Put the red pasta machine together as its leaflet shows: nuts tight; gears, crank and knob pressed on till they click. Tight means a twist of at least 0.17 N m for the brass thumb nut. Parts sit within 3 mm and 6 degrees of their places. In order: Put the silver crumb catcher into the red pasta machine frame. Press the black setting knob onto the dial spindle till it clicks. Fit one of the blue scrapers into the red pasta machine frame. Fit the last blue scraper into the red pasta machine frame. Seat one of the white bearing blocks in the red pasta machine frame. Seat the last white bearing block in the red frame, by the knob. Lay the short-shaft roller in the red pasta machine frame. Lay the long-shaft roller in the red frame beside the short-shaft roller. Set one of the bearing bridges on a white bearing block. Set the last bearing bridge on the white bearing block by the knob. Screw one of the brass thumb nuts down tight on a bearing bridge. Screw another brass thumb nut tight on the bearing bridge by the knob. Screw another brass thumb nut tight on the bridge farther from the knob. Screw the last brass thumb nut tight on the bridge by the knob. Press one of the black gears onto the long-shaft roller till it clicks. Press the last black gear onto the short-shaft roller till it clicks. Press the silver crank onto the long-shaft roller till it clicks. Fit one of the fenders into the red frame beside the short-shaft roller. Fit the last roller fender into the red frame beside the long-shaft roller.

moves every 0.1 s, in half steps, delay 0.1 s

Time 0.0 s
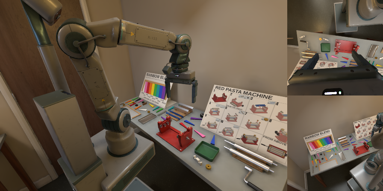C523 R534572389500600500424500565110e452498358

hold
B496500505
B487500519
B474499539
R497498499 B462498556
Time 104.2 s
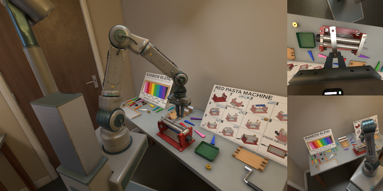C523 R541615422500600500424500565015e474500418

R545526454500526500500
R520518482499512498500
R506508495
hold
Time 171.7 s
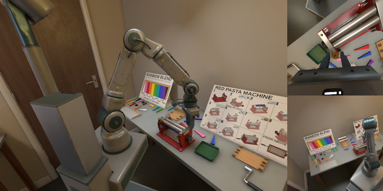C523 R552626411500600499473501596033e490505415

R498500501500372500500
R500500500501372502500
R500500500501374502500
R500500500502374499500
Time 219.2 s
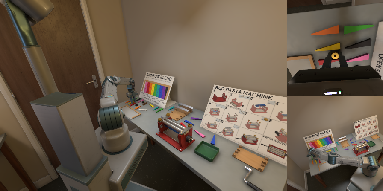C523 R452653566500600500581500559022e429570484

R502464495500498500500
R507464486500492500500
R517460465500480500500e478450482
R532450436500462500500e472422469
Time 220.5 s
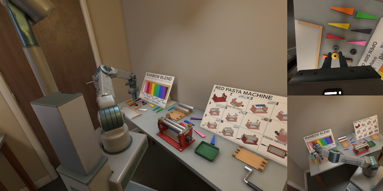C523 R460637550500600500557500582022e424549476

R502500504 B499500499
R504500509 B496500499
R507500514 B492500499
R509498518 B489500499
R510498522 B487500499
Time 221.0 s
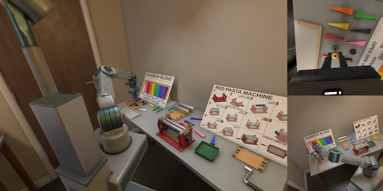C523 R460637550500600500557500582022e425550475

R512500525 B486500499
R513500527 B485500499
R514500529 B485500499
R513498527 B485500499
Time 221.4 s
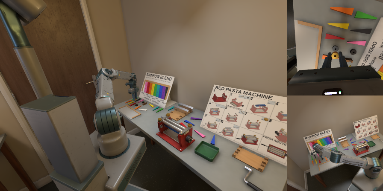C523 R460637550500600499558500582022e427554473

R512500525 B486500499
R510500522 B488500500
R507500519 B490500500
R504500514 B493500500
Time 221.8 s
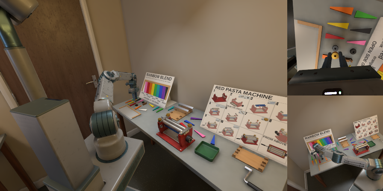C523 R461637550500600500558500582022e430559471

hold
hold
R501502502
R498500501
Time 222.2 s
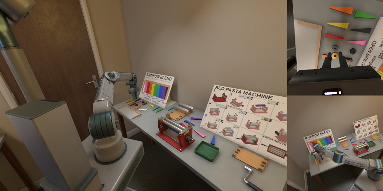C523 R461637550500600500558500582022e431560470

hold
hold
hold
R510492480500488500500
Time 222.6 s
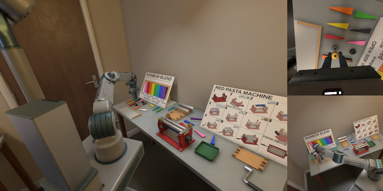C523 R460637550500600500558500582022e431560470

R521484457500474500500
R538470422500454500500
R552464395500438500500
R561462376498428501500
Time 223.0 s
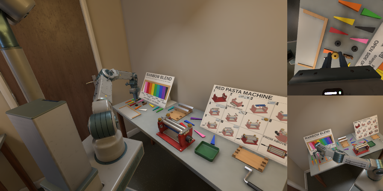C523 R464634542500600500543500590022e428551466

R565464372498424501500
R565466372498424501500
R565468372498424501500e534412433
R563470371498422501500
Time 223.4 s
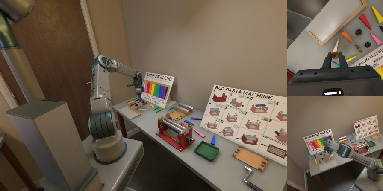C523 R476628520500600501498499600022e432529453

R565472372499422498500
R565472372500422500500
R565474372498422501500
R565476372498422501500
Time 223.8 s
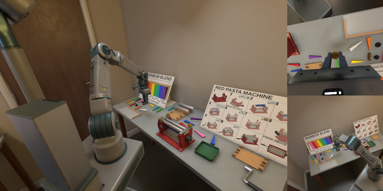C523 R490622491500600501441499581022e441513438

R563478372500422500500
R563480371500422500500
R564482370499424498500
R565484372499422498500
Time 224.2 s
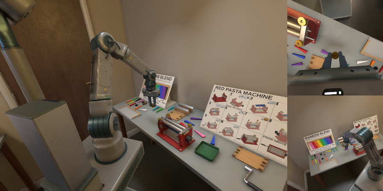C523 R504617465500600501407499538022e452503420

R565484372500422500500
R565488372498422501500
R563492371498422501500
R563494372499422498500
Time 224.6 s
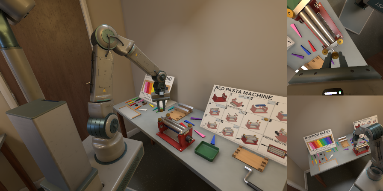C523 R517614439500600501401500484022e459498406

R564500370500422500500e528500471
R562510375500424500500e539506484
R559520386500430500500e547510491
R543526413499446498500
